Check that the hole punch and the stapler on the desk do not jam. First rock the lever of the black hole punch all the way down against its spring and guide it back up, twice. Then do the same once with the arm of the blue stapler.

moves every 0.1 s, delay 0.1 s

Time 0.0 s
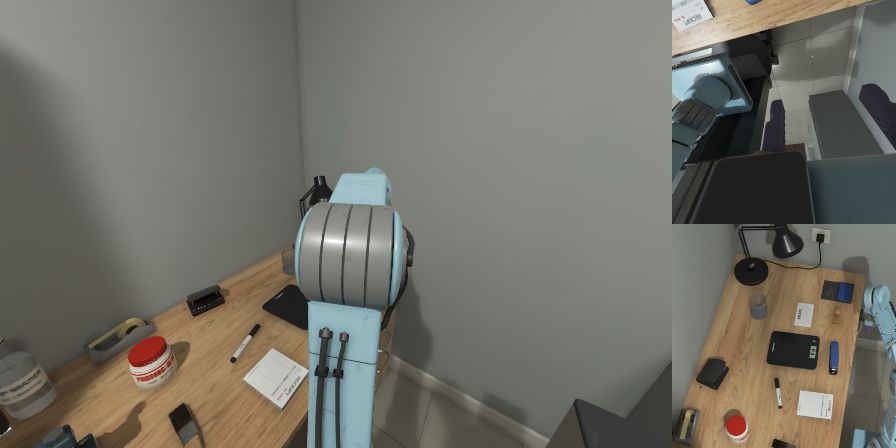C522 R524581379500600500556500583072e507527299

hold
R497500501
R492500502500500500494
R483500505
R474501508501500501492
R463502511
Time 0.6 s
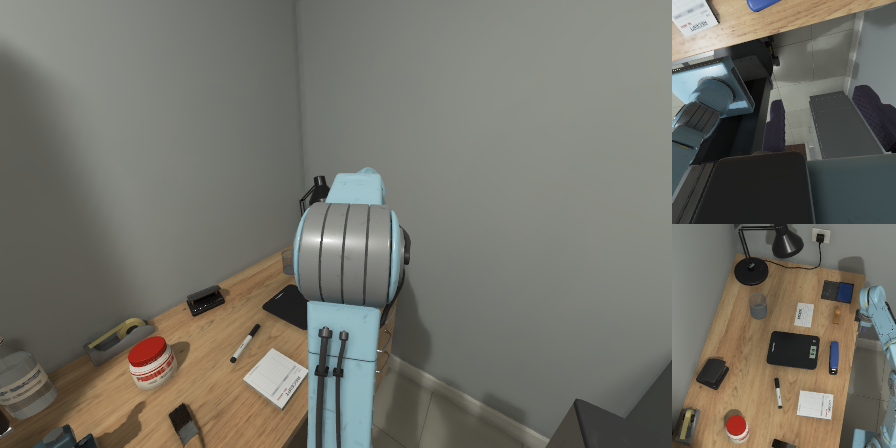C522 R519581381500600500556500583064e507527300

R454502513502500502487
R448504514502500502500
R448506514502500502484
R447507516502500502500
R447508515503500502484
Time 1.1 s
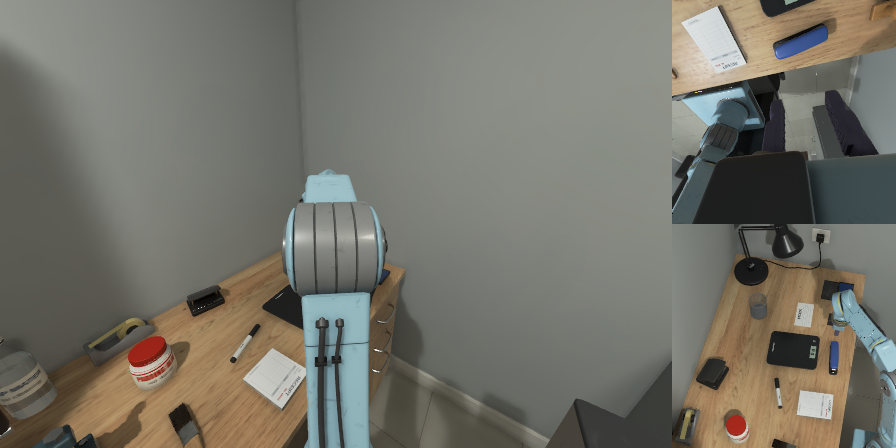C522 R493583388497600504556499583036e503528304

R447510515503500502500
R447511515503500503485
R448512515503500503500
R448513514503500503490
R449514514503500503500
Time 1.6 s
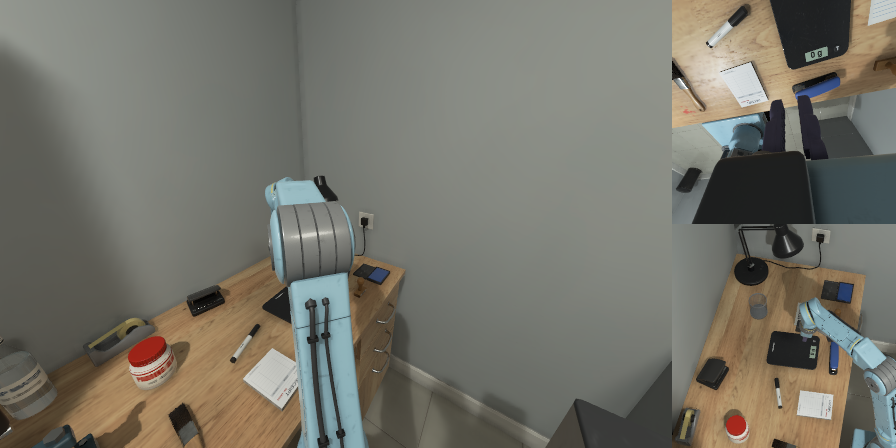C522 R464589396493599509557497582012e496532314

R449515515503500502492
R449516515503500502500
R449518515503500503500
R451520514503500503500
R450521514502500502500
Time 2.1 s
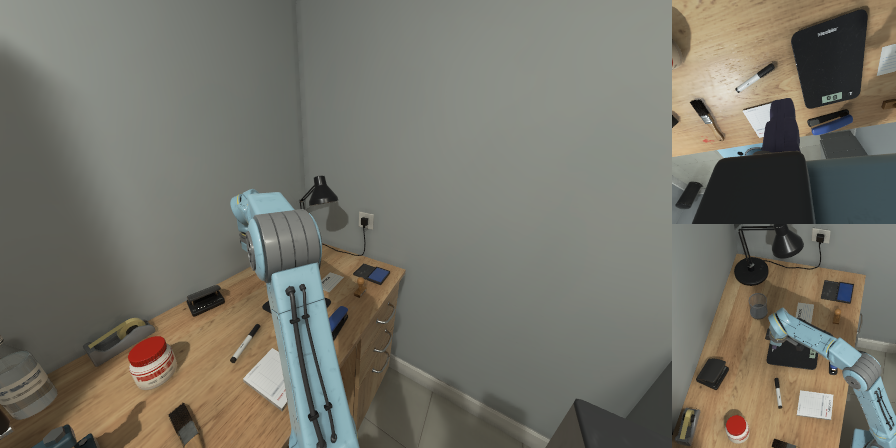C522 R433599405488598514557495582000e481540328

R451522514502500502500
R452523514503500502500
R453524514503500502500
R453526514502500502500
R454528513502500502500
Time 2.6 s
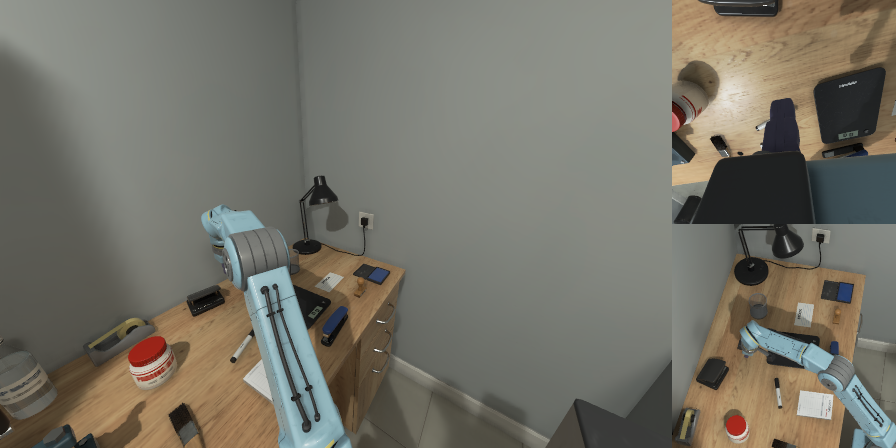C522 R409610412485597518557494582000e468551337

R456529512502500502500
R462527511
R470524510
R479518507
R486513504
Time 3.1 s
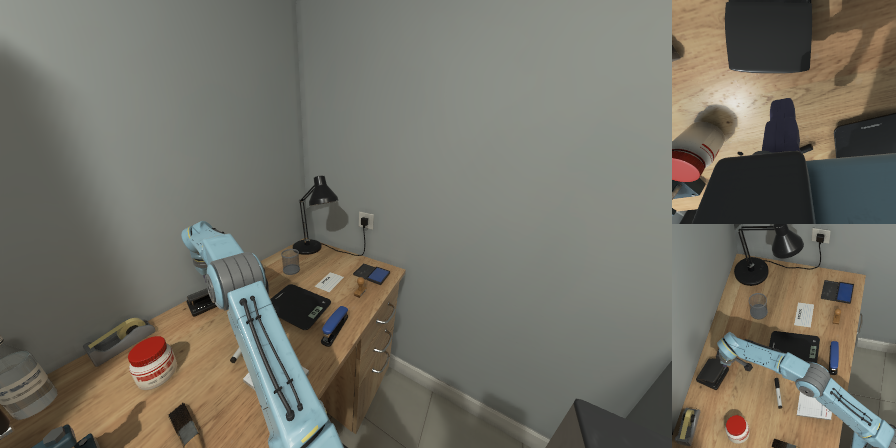C522 R389624417483597519557494582000e453569346

R493506502
hold
R500500500
hold
hold
R498501501
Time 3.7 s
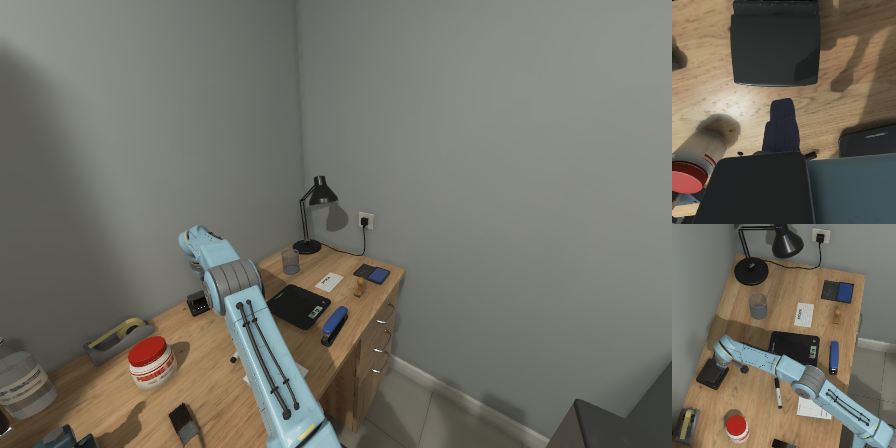C522 R386627418483597519557494582000e450574348

R496502503
R492505505
R487508508
R485513509
R486517508
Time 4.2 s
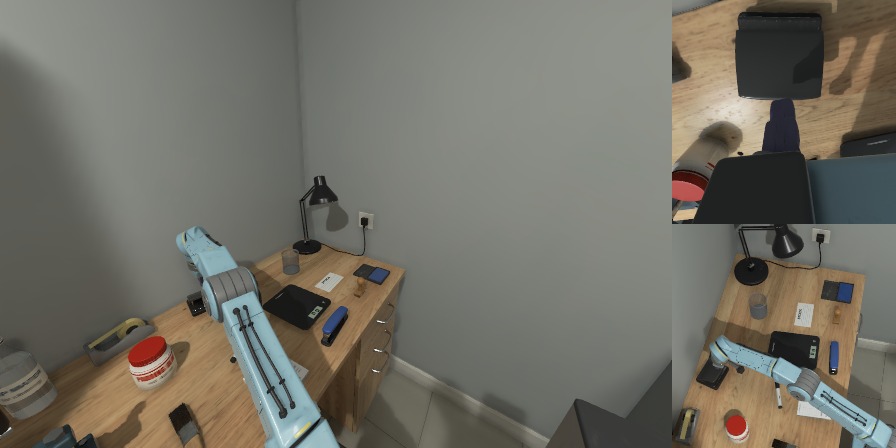C522 R382629421483597519557494582000e446581350

R490517505
R495516503
R499512501
R501510499
R501509499
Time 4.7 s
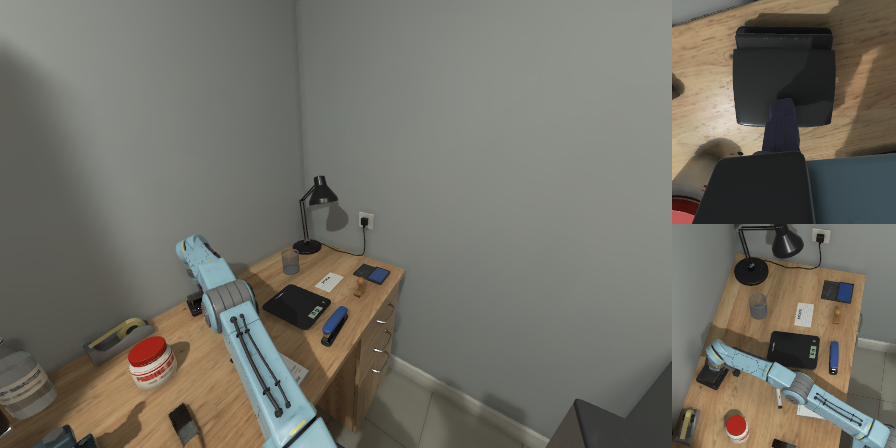C522 R378637423483597519557494582000e442591353

R501511499
R501513499
R501514499
R500515500
R500517500
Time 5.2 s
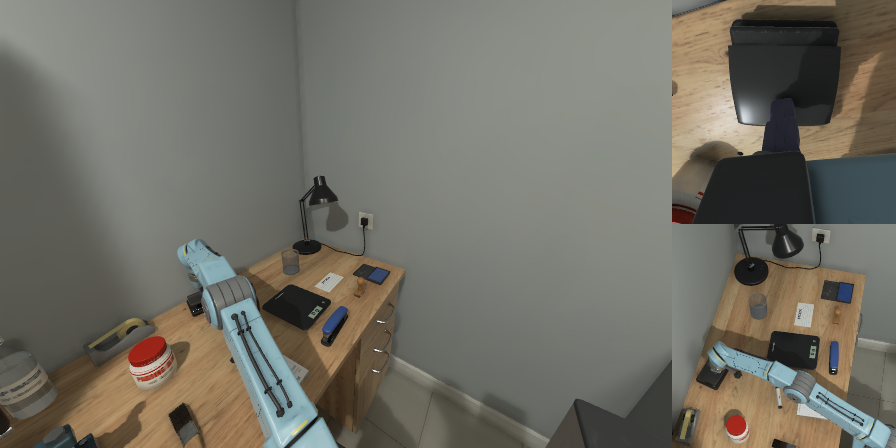C522 R379640422482596519557494582000e443588352

R500516501
R500517501
hold
hold
R500516501
R499515501
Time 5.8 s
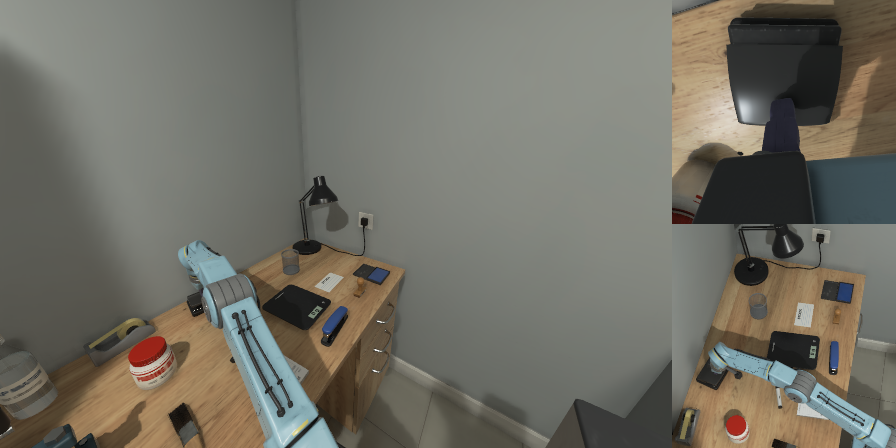C522 R379641422482596520557494582000e443587352

R499512501
R499508501
R499505502
R498501502
R498499502
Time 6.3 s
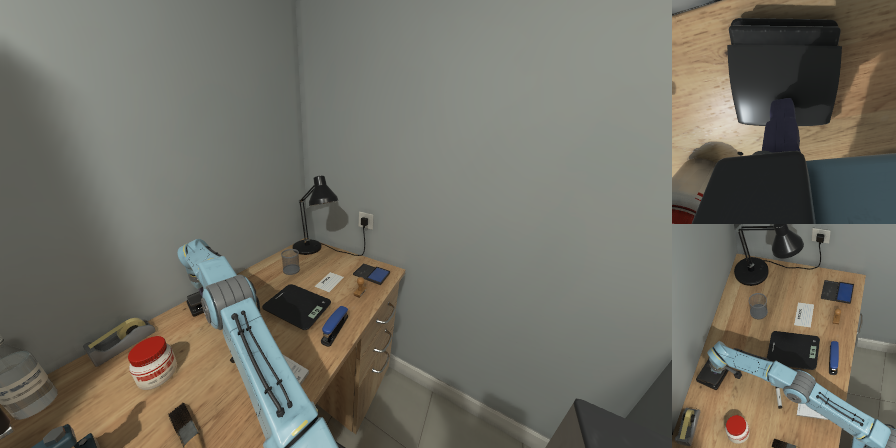C522 R379640422482597519557494582000e443588352

R499498502
R499497501
R499496501
R499495501
R499495500
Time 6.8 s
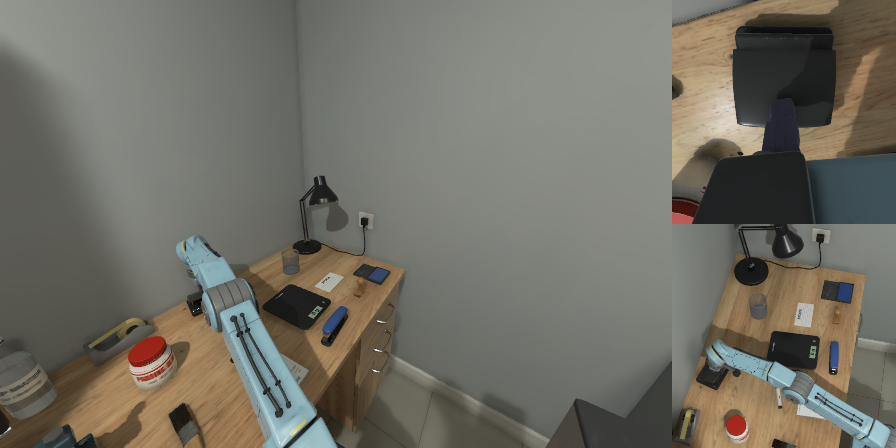C522 R378637423482597519557494582000e442590353

R500495500
R500496500
R500500500
R500503500
R500506500
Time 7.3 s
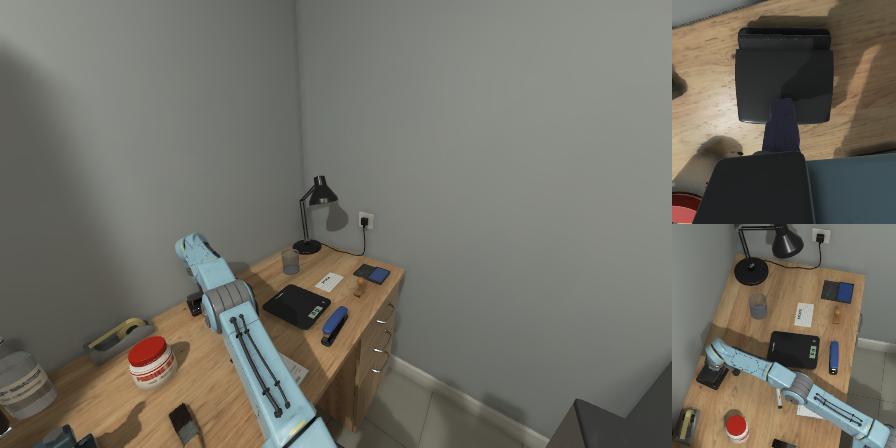C522 R378635423483597519557494582000e442592353

R501508499
R501509499
R502511498
R501513499
R501514499
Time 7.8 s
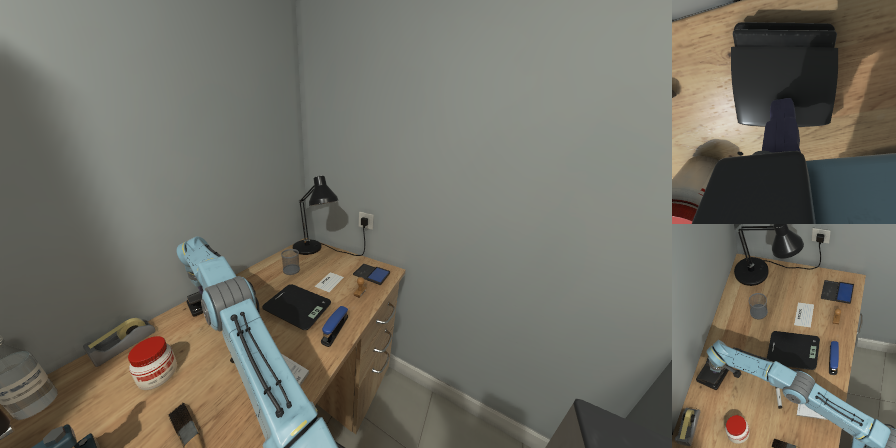C522 R379639422482596519557494582000e443589352

R501515500
R500516500
R500515501
R500515501
hold
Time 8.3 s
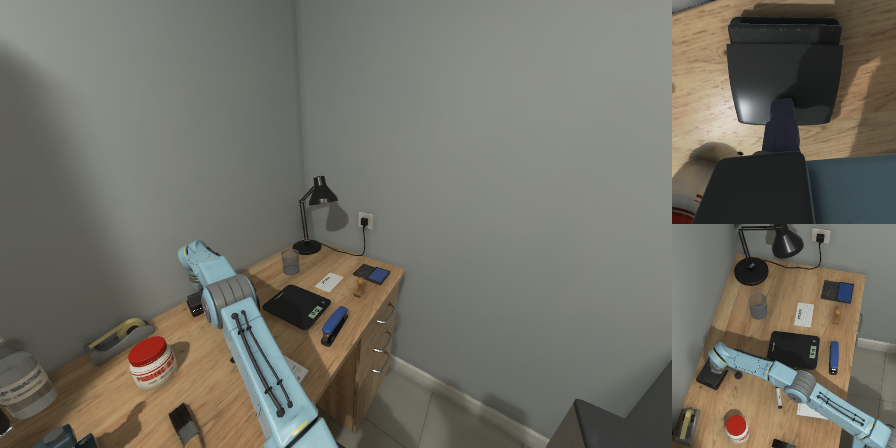C522 R379641422482596520557494582000e443587352

hold
R499514501
R499512501
R499508502
R499504502
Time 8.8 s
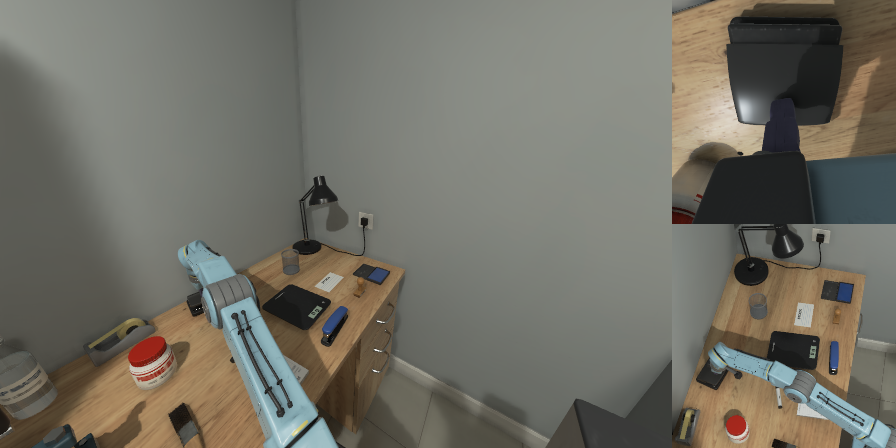C522 R379641422482596519557494582000e443587352

R498500502
R498498502
R498497502
R499496502
R499494501
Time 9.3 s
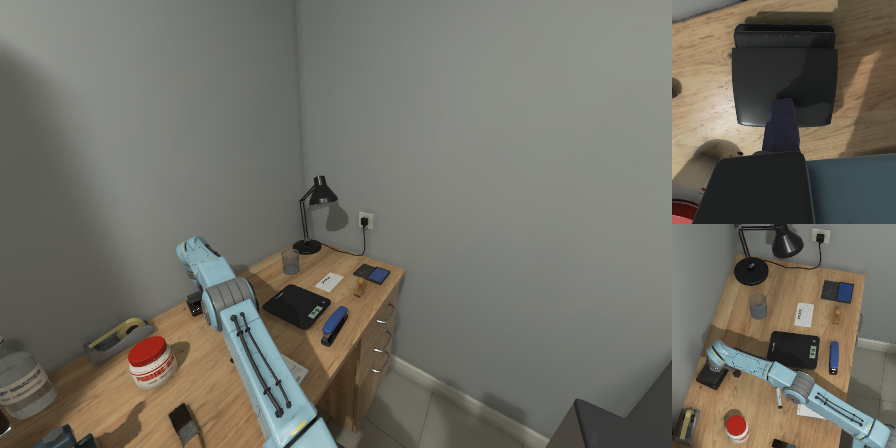C522 R379637423482597519557494582000e442590353

R499492501
R502488500
R506485498
R517483495499500499500
R526483493
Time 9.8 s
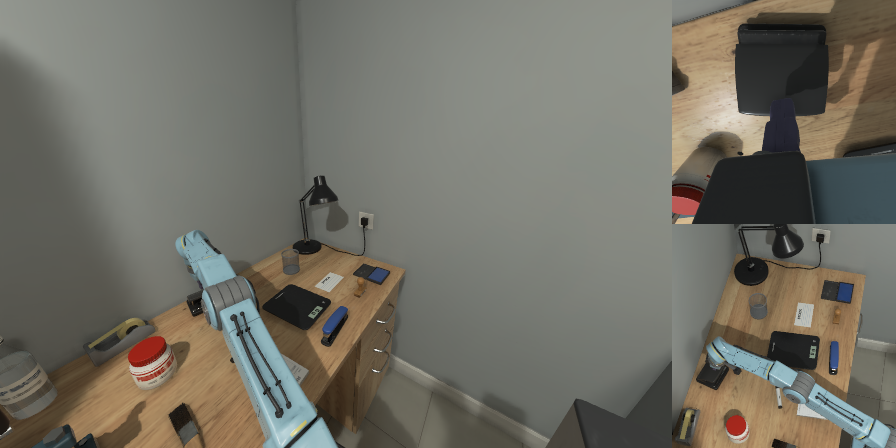C522 R380632422483597519557494582000e443589352

R535483490499500498500e530452491
R542486487498500498500e534452489
R546489485497500498500
R551490483497500498500
R552493483497500497500
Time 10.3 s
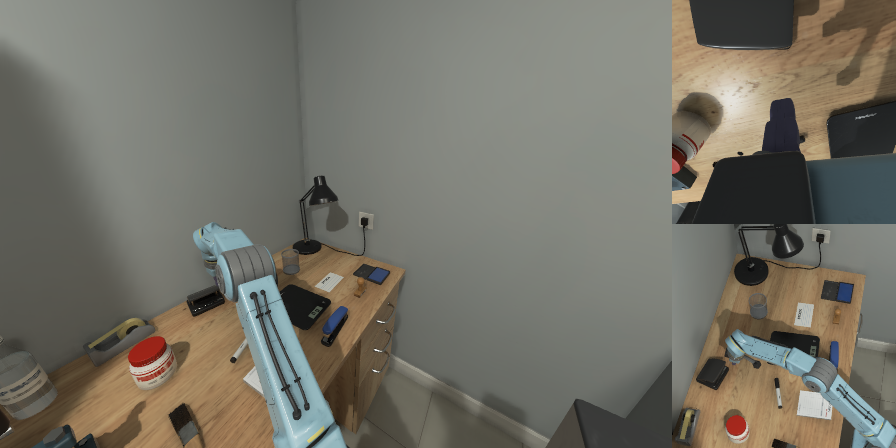C522 R402624415486598516557495582000e458564346

R555495483497500497500
R554496483497500497500
R554497483496500497500
R553498483496500497500
R554499483496500497500
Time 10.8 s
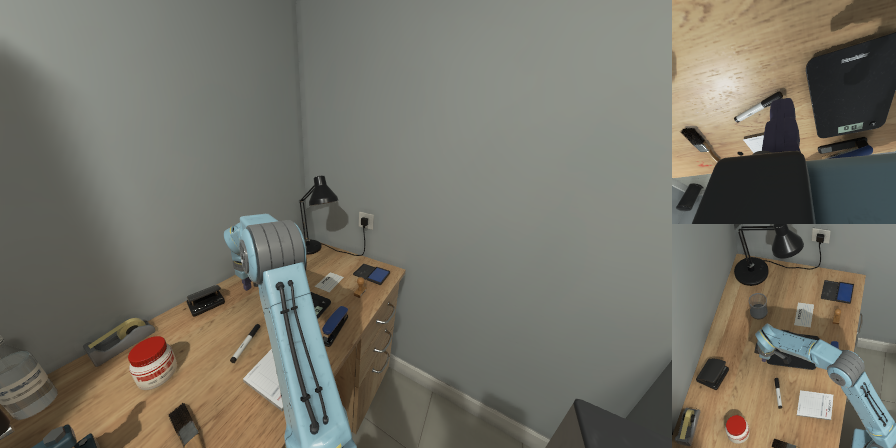C522 R434622405491599510557497582000e479545334

R554500483497499497500
R554502483497500497500
R553502483496500497500
R554503483496500497500
R553504483497500497500
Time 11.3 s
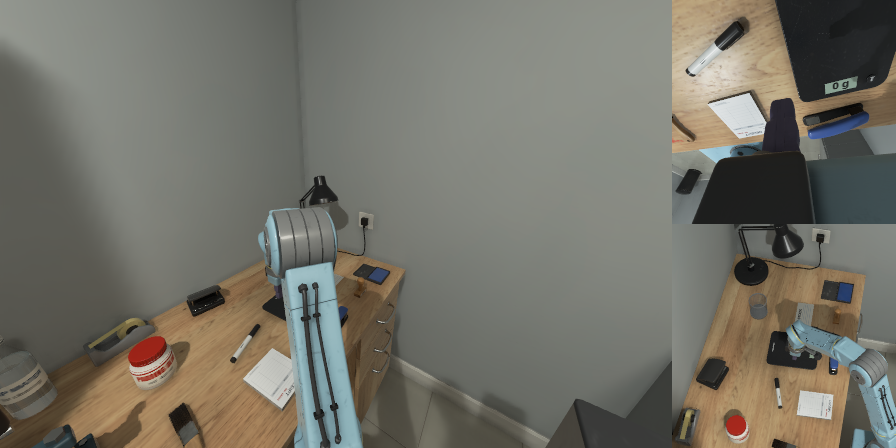C522 R464623395496600504556499583000e492536325

R553505482498500497500
R553507483498500498500
R552510483498500498500
R548512485
R539512487
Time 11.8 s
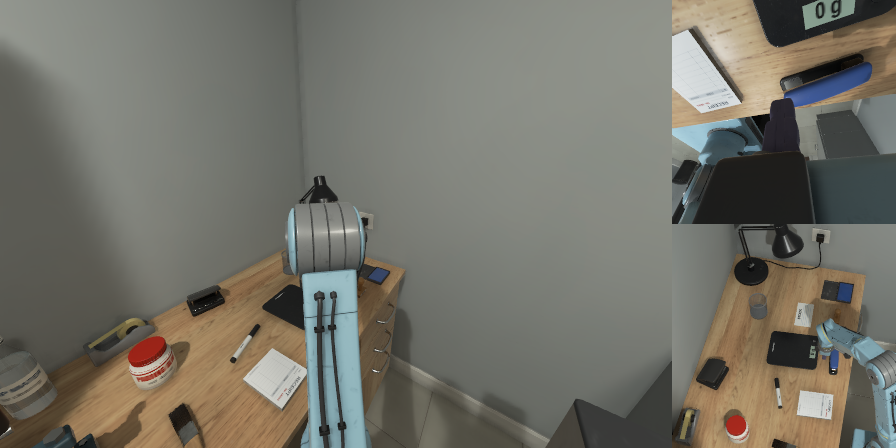C522 R489627387500600501556500583000e500533319

R529511491
R519509494
R510506497
hold
hold
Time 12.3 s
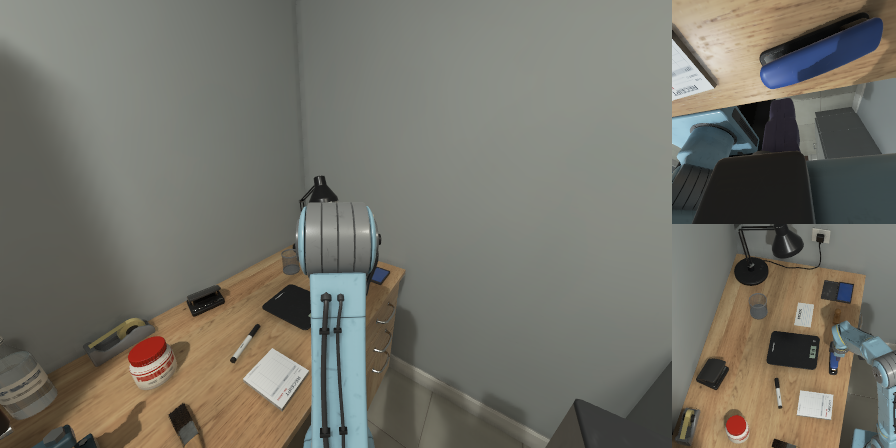C522 R501631383500600500556500583000e504532317

hold
R498502502
R496505503
R493511505
R492516505
R494518504
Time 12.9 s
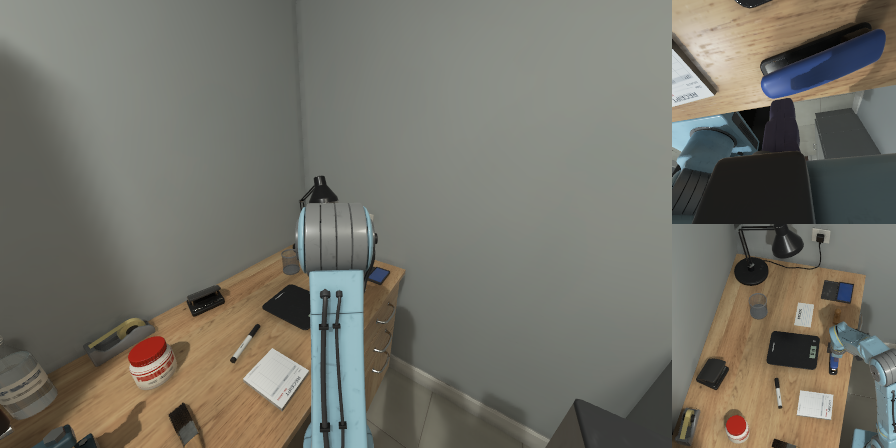C522 R498636385500600500556500583000e503534321

R497517502
R498514501
R499511500
R500509499
R500510499
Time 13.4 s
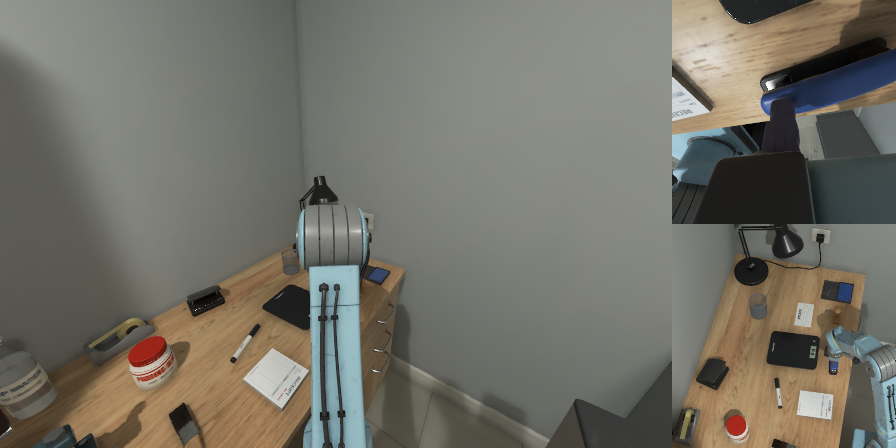C522 R497642385500600500556500583000e502536325

R500511499
R500511500
R500510500499500500500
R500512500
hold
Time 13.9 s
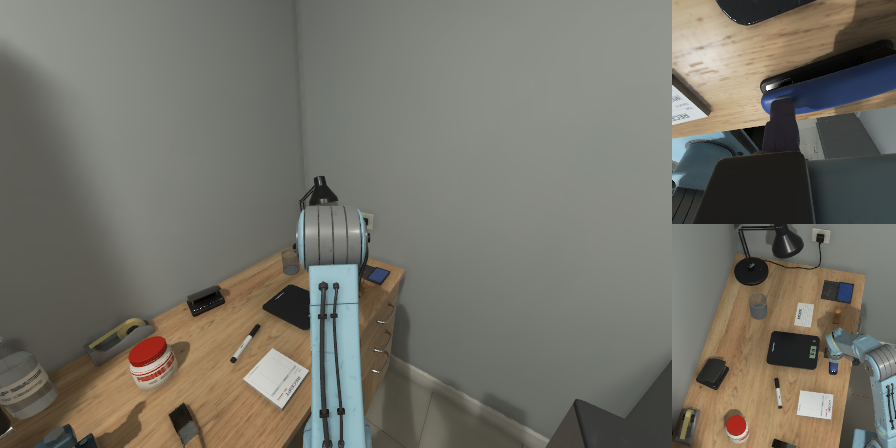C522 R497644385500600501556499583000e502536327

hold
R500510500
R500509500
R500506500
R500502500
R500498501
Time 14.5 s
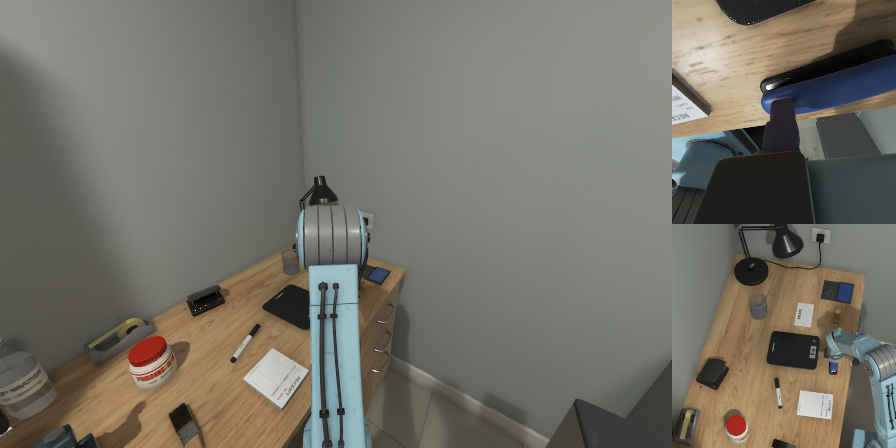C522 R497644385500600500556500583000e502536327

R501495501
R501493501
R501492501
R500492501
R500491500500500500540
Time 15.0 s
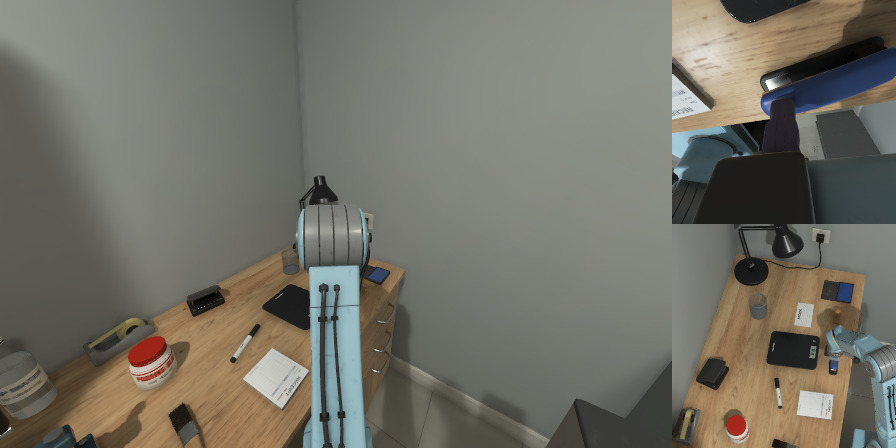C522 R497640385500600500556500583000e502536325

R500486500500500500540
R500479499500500500540
R500471495500500500540
R501464491500500500540
R501461484500500500539
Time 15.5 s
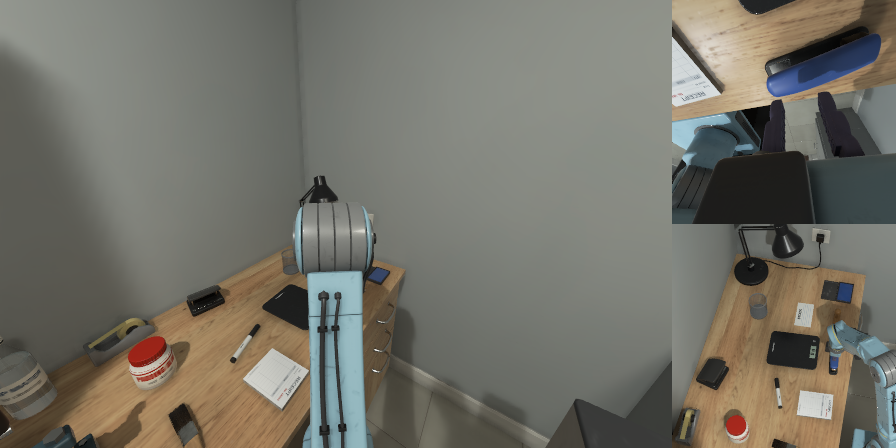C522 R497629384500600500556500583041e503533318

R501462478
R502469475
R502479477
R501488483
R501493489
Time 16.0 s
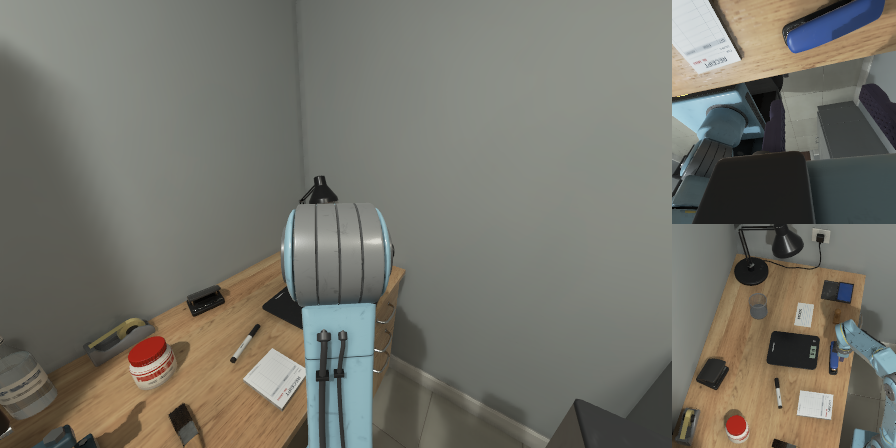C522 R498612373500600501556499583072e504527300

R500497495
hold
hold
hold
hold
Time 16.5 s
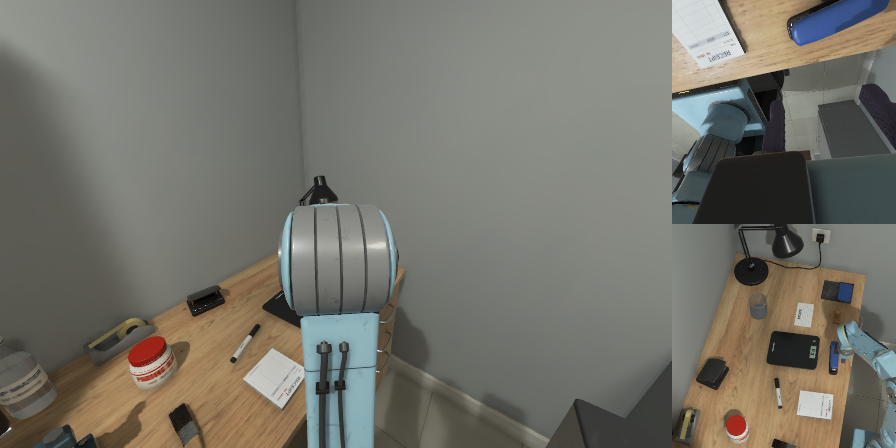C522 R498611371500600500556500583072e504527296

hold
hold
hold
hold
hold
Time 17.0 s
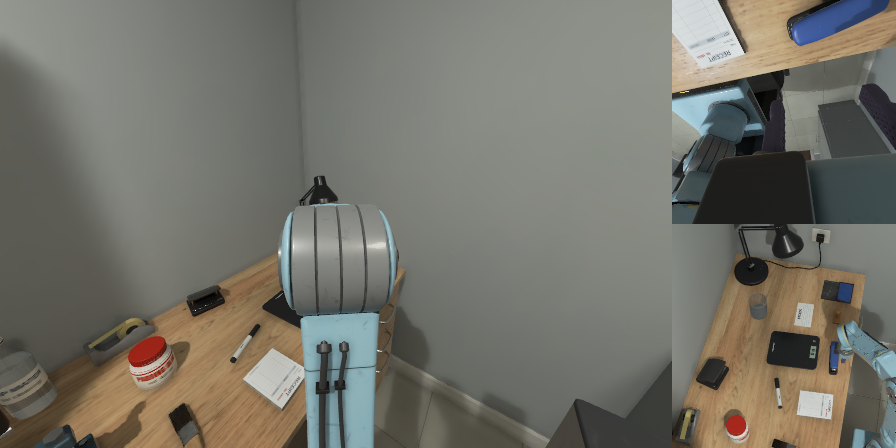C522 R498611371500600500556500583072e504527296

done
